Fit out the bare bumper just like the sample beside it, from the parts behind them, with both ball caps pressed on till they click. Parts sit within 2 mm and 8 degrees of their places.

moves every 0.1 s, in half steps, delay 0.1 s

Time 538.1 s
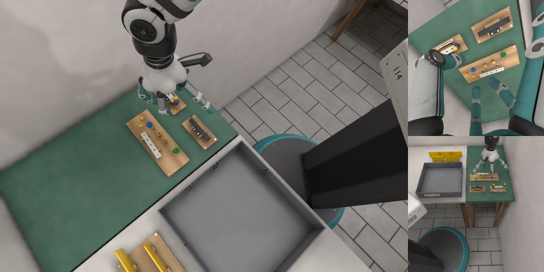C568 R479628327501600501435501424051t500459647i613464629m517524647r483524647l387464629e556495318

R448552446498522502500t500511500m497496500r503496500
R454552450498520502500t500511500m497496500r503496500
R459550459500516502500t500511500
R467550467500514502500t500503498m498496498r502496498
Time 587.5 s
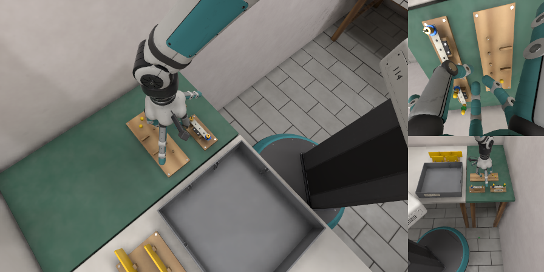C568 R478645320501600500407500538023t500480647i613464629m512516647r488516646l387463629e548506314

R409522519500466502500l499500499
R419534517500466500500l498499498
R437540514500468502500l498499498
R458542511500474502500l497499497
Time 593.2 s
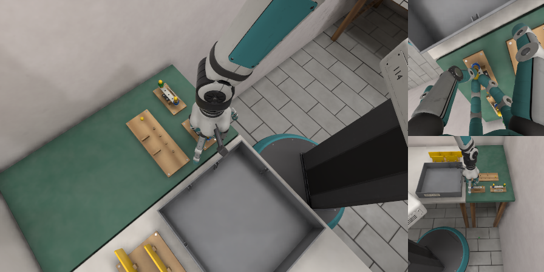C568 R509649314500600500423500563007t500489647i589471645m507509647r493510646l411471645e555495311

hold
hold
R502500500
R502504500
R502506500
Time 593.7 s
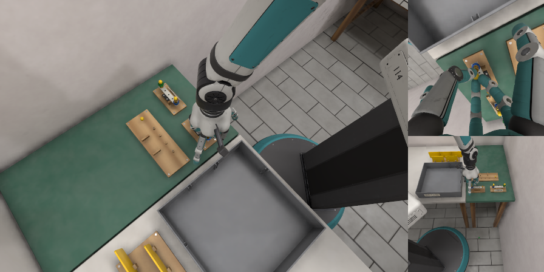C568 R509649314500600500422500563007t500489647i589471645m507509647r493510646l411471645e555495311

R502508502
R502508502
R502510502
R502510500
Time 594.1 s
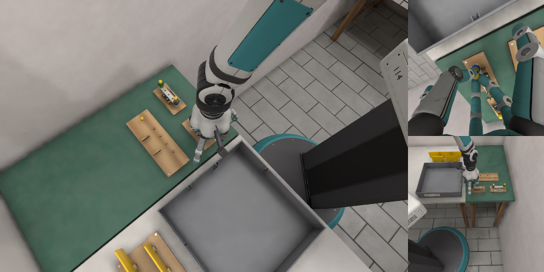C568 R509651314500600500422500563007t500489647i589471645m507509647r493510646l411471645e554496312

R502512500
Rt500507496m498494497
R502506502
R502498502
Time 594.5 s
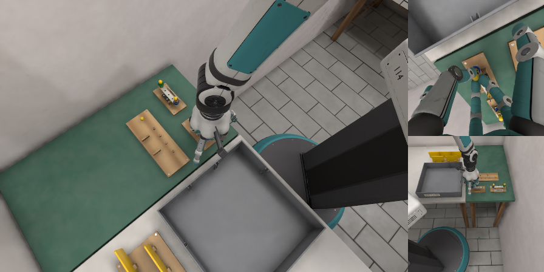C568 R509652314500600500422500563007t500489647i589471645m507509646r493510646l411471645e553498311

R502490502
hold
hold
R502496500
hold
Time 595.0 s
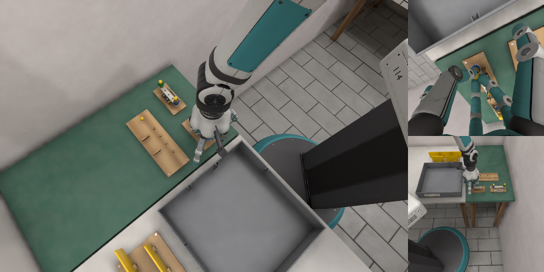C568 R509651314500600500423500563007t500489647i589471645m507508646r493509646l411471645e554497312

hold
Rt500506497m497497498r502497498
Rt500502499m499499499r501499499
Rt500499500m501500500r500501500
R502496502m501500500
Rt500499500m501501500r499501500
hold
Rt500497500i502499499m502503500r498503500l498500499
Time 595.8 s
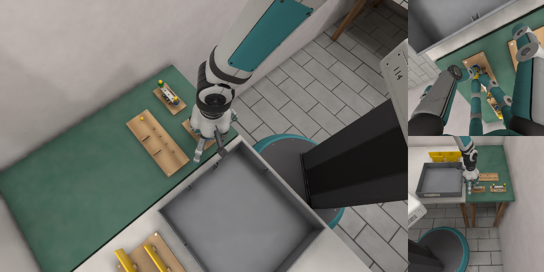C568 R509651314500600500422500563010t500487647i589471645m508510647r492511646l411471645e554496311

Rt500493500i509497496m504506500r496505500l491497495
Rt500490500i513496493m505508500r494508500l487496493
Rt500489500i513496492m506510500r493510501l483495489
Rt500489500i512496491m506510500r493510501l486496490
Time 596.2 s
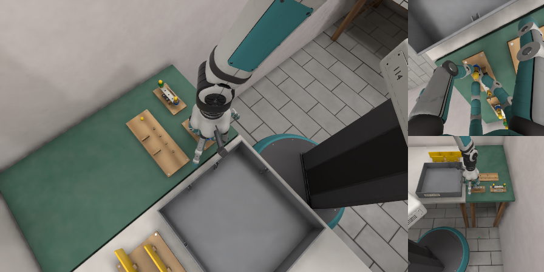C568 R509651314500600500422500563025t500479647i599468640m512516646r488517646l401468640e554496311

Rt500489499i511496491m507510500r493510500l491497493
Rt500489500m507510500r493510500l494498496
Rt500489500m507510500r493510500l497499497
Rt500489500i502499498m507510500r493510500
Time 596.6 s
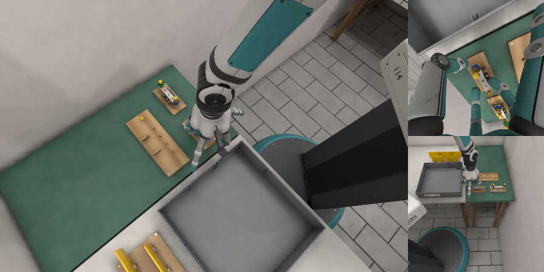C568 R509651314500600500422500563054t500465647i611464631m520528646r479529647l388464630e554496311

Rt500489500m507509500r493509500l499499499
Rt500489500m507509500r493509500l498499498
Rt500489500m507509500r493509500l496499496
Rt500490500m506509500r493510500
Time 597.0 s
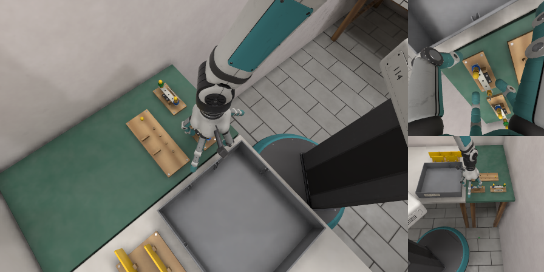C568 R509651314500600500422500563082t500451647i612463629m529539646r471540647l389464631e554496311

Rt500493500r496506500l499500499
hold
Rm501502500
hold
R502494500
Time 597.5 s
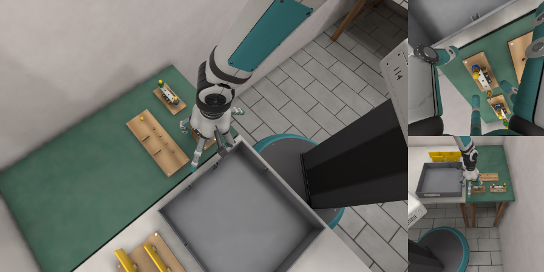C568 R509651314500600500422500563099t500442647i612463629m534546646r466547647l387464629e554496311

R502488500
R502480502
R502472502
R504464508500494500500
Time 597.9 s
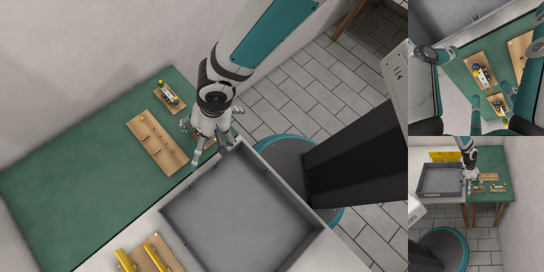C568 R509648314500600500422500563100t500442647i612463629m534547646r466547647l388464629e555495311

R507458516500486500500
R515452529500472500500
R523448541500460500500
R528448553500448500500
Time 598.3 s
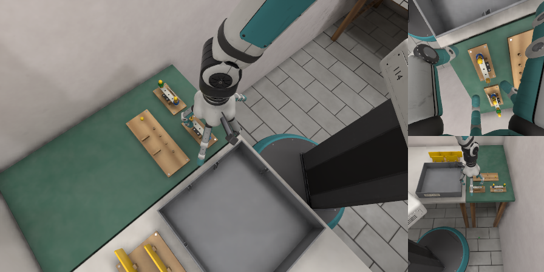C568 R511639318500600500414500551100t500442647i612463629m534547646r466547647l388464629e560489313

R532448561500438500500
R536448569500430498500
R540446573500424498500
R539448577500422500500
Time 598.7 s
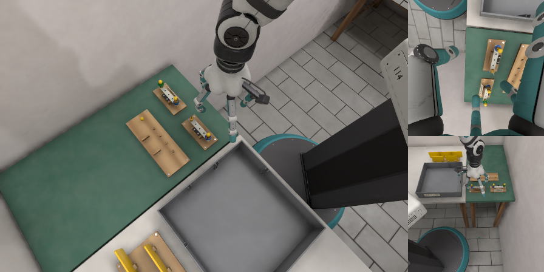C568 R518628331500600500400500506100t500442647i612463629m534547646r466547647l388464629e570480319

R539448577500420500500
R541452577502420500500
R539456577502420500500
R539462575502420498500
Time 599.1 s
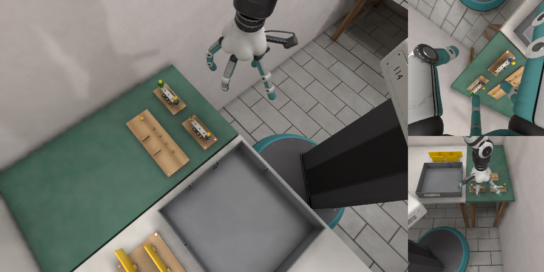C568 R525618345499600500410499456100t500442647i612463629m534547646r466547647l388464629e582474324

R539470575502422498500
R538478571502428500500
R534486565500434500500
R528492553500442498500
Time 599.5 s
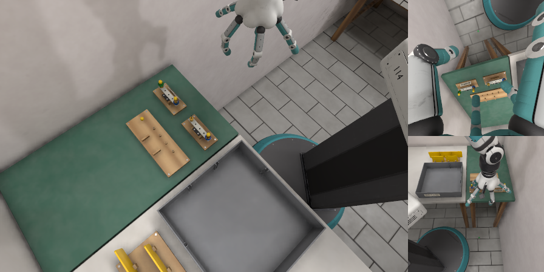C568 R534612363499600500453500412100t500442647i612463629m534547646r466547647l388464629e589471329

R525498543502454498500
R517498531502468500500
R511498518500480500500
R506498508
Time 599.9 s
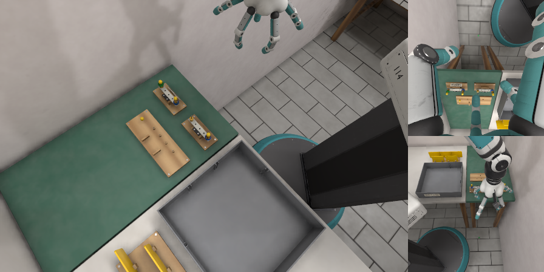C568 R538611371500600500482500402100t500442647i612463629m534547646r466547647l388464629e591471332

R502500502502498500500
hold
hold
hold
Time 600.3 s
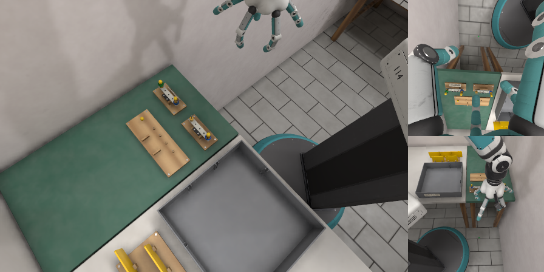C568 R538611372500600500484500401100t500442647i612463629m534547646r466547647l388464629e591471333

R502498500
hold
R502502500
R502510500e500512500
R502520500e502522500
R502526500e502530498
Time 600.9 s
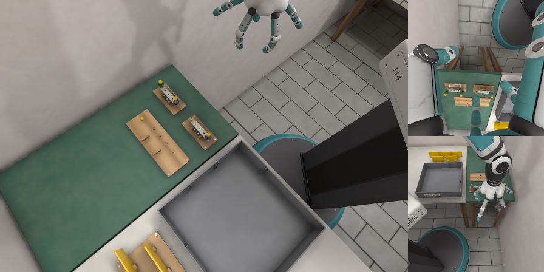C568 R538613372500600500484501401100t500442647i612463629m534547646r466547647l388464629e591472333

R502532500e502536500
R502542500e500542502
R502550498e496546504
R502552498e494546506
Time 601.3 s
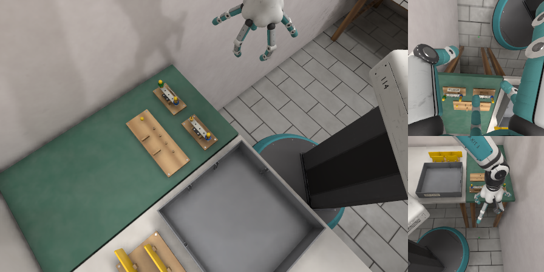C568 R538620372500600500484500401100t500442647i612463629m534547646r466547647l388464629e591479333

R502546500e496544504
R502540500e500542502
R502538500e502542500
R502540500e500542500
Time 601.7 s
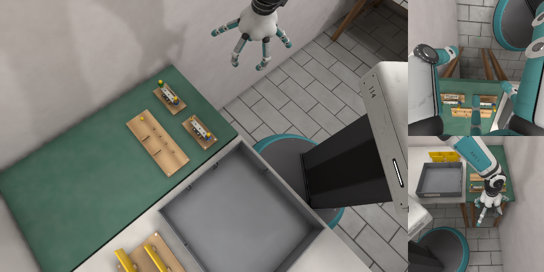C568 R538631372500600500484500401100t500442647i612463629m534547646r466547647l388464629e590489333

R502538500e500542500
R502540500e500542500
R502540498e502542500
R502542498e500542500
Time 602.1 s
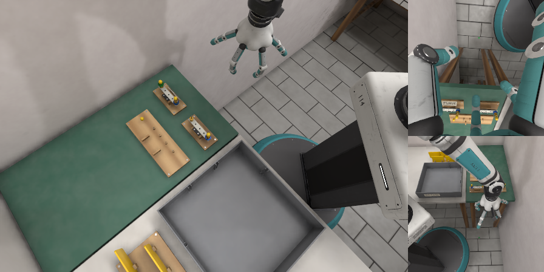C568 R538640372500600500484500401100t500442647i612463629m534547646r466547647l388464629e590498333

R500540500e500542500
R500538500e502542500
R502540500e502542500
R502540500e502542500
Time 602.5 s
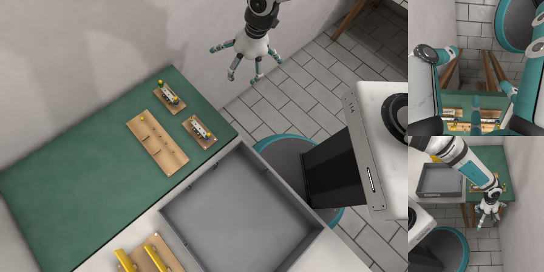C568 R538649372500600500484500401100t500442647i612463629m534547646r466547647l388464629e590507333

R502542500e500544502
R502540500e500542500
R502542500e500542502
R502538500e502542500
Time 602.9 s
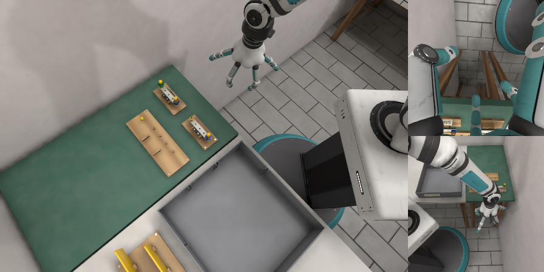C568 R538658372500600500484500401100t500442647i612463629m534547646r466547647l388464629e590516333

R502540500e502542500
R502540500e502542500
R502544498e500544502
R500544498e500544500
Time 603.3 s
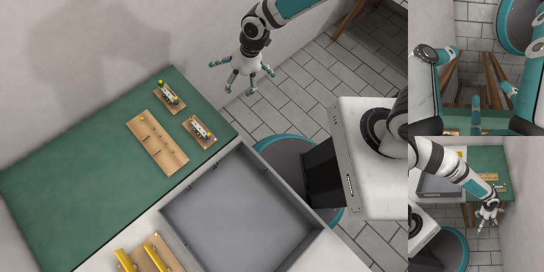C568 R538667372500600500484500401100t500442647i612463629m534547646r466547647l388464629e591525333

R500542500e500544500
R502540500e500544500
R502540500e502542500
R502542500e500542500
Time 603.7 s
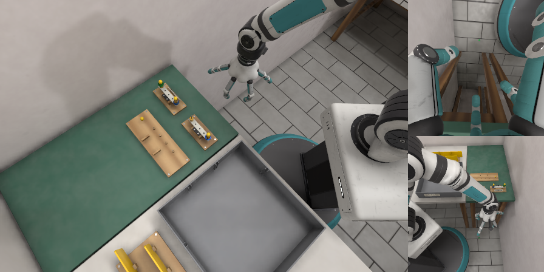C568 R538676372500600500484500401100t500442647i612463629m534547646r466547647l388464629e590534333

R500538500e502542500
R502532500e506540496
R502524500e508532496
R502516500e504522498
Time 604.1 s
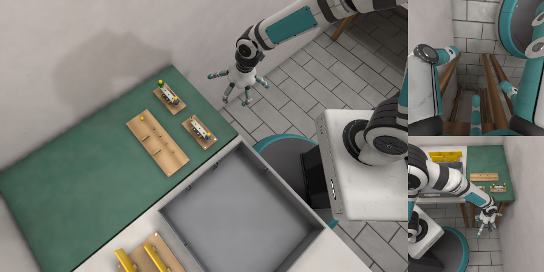C568 R538685372500600500484500401100t500442647i612463629m534547646r466547647l388464629e591543333

hold
R500502500
hold
hold
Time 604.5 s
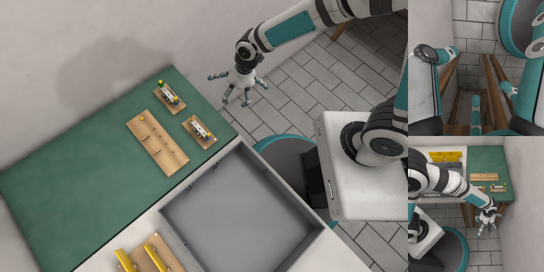C568 R538686372500600500484501401100t500442647i612463629m534547646r466547647l388464629e592546333

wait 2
R502504500e500506500
R502512500e500514500
R502522500e500524500
R502530500e500530500
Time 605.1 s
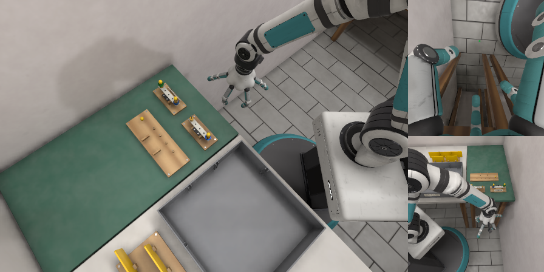C568 R538687372500600500484501401100t500442647i612463629m534547646r466547647l388464629e591547333

R500536500e500538500
R500542500e498542502
R502550498e494546504
R502548498e496544504
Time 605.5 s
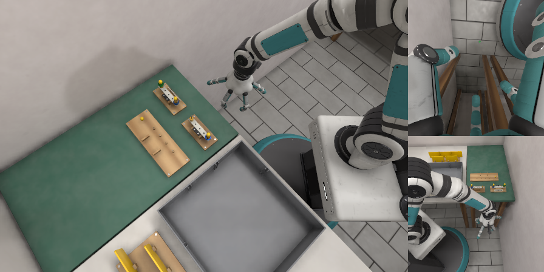C568 R538695372500600500484500401100t500442647i612463629m534547646r466547647l388464629e591555333

R502542500e498542502
R500538500e500540500
R502540500e500542500
R502542500e500542500
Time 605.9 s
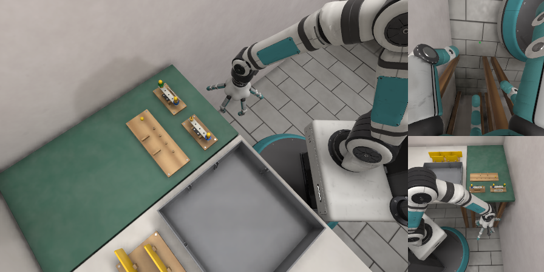C568 R538704372500600500484501401100t500442647i612463629m534547646r466547647l388464629e590564333

R502538500e502542500
R500540500e500542500
R500542500e500544502
R502542500e500542500
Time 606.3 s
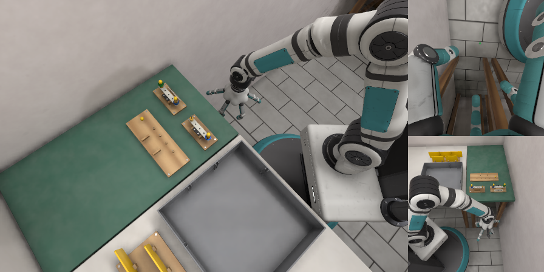C568 R538714372500600500484500401100t500442647i612463629m534547646r466547647l388464629e591573333

R502538500e502540500
R502538500e502540500
R500542498e500542500
R500540498e500542500
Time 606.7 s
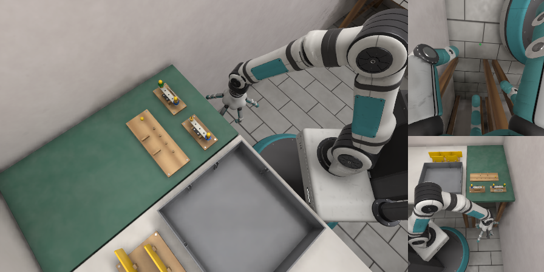C568 R538723372500600500484500401100t500442647i612463629m534547646r466547647l388464629e591582333

R502538500e502540500
R502540500e500542502
R502540500e500542500
R500540500e500542500
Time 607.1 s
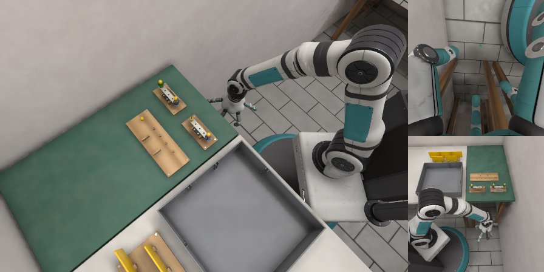C568 R539731372500600500484501401100t500442647i612463629m534547646r466547647l388464629e590591333

R500540500e500542500
R500542500e500542502
R502542500e500542500
R502540500e502542500
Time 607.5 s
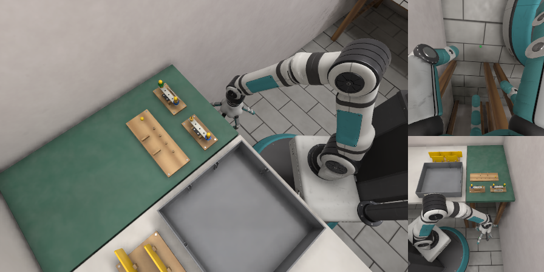C568 R538741372500600500484500401100t500442647i612463629m534547646r466547647l388464629e590600333

R500538500e502542500
R500540500e500542500
R500542500e500542500
R502542500e500542500
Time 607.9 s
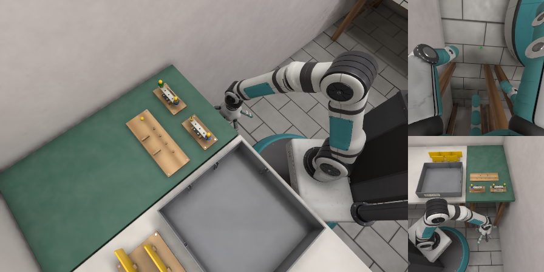C568 R538750372500600500484501401100t500442647i612463629m534547646r466547647l388464629e590609333

R502538500e502542500
R502534500e504540498
R500526498e508536494
R500518500e506526496
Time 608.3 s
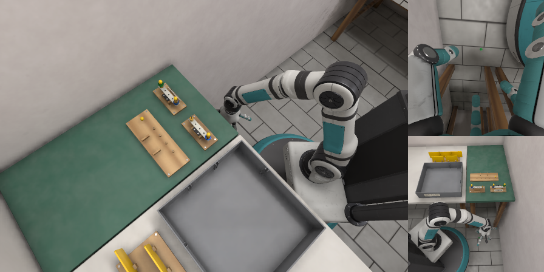C568 R539758372500600500484500401100t500442647i612463629m534547646r466547647l388464629e591618333

R500510500
hold
hold
hold
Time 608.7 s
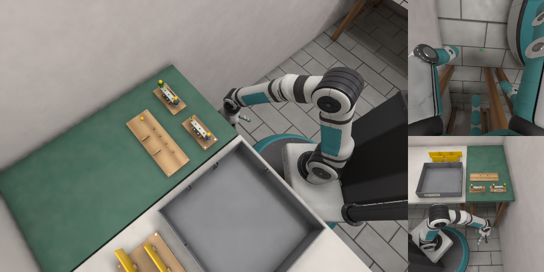C568 R538761372500600500484501401100t500442647i612463629m534547646r466547647l388464629e591621333

R500506500t500501500m499499500r501499500
R502516500t500505500m497496500r503496500
R502528500t500508500m495493500r505493500
R502542500t500510500m494491500r506492500
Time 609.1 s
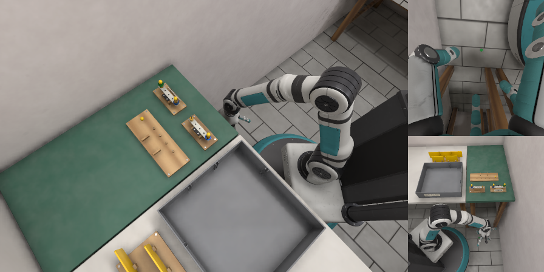C568 R539763372500600500484501401094t500445647i612463629m532545646r467545647l388464629e591621333

R500556500t500511500m494491500r507491500
R500566498t500511500m493491500r507491500
R500576496t500511500m493491500r507490500
R500584494t500511500m493490500r507490500
